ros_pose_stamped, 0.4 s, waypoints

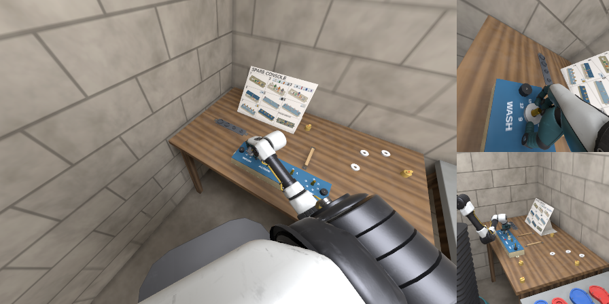R 455 -359 51, 0 1 -100, 100 2 0, 23, tips 17 21 107, 16 72 108, 6 45 64, -10 43 57, -22 42 52. Base. Head -25 52. Camera 60 -36 704, 55 -26 -79, -42 -91 0
pose: {position: {x: 0.4548, y: -0.3587, z: 0.0510}, orientation: {x: -0.702, y: -0.713, z: -0.002, w: 0.002}}
gripper: {position: 0.0229}
thumb: {thumb_x: 0.0170, thumb_y: 0.0207, thumb_z: 0.1066}
index: {index_x: 0.0165, index_y: 0.0724, index_z: 0.1083}
middle: {middle_x: 0.0061, middle_y: 0.0447, middle_z: 0.0640}
ring: {ring_x: -0.0100, ring_y: 0.0425, ring_z: 0.0570}
little: {little_x: -0.0219, little_y: 0.0415, little_z: 0.0520}
base: {forward: 0.0000, left: 0.0000, turn_left: 0.000}
head: {pan: -0.438, tilt: 0.909}

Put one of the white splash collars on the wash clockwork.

pose: {position: {x: 0.4541, y: -0.3582, z: 0.0521}, orientation: {x: -0.701, y: -0.714, z: 0.002, w: 0.000}}
gripper: {position: 0.0202}
thumb: {thumb_x: 0.0175, thumb_y: 0.0217, thumb_z: 0.1061}
index: {index_x: 0.0170, index_y: 0.0709, index_z: 0.1078}
middle: {middle_x: 0.0061, middle_y: 0.0446, middle_z: 0.0642}
ring: {ring_x: -0.0101, ring_y: 0.0427, ring_z: 0.0567}
little: {little_x: -0.0216, little_y: 0.0415, little_z: 0.0520}
base: {forward: 0.0001, left: 0.0002, turn_left: 0.001}
head: {pan: -0.419, tilt: 0.896}
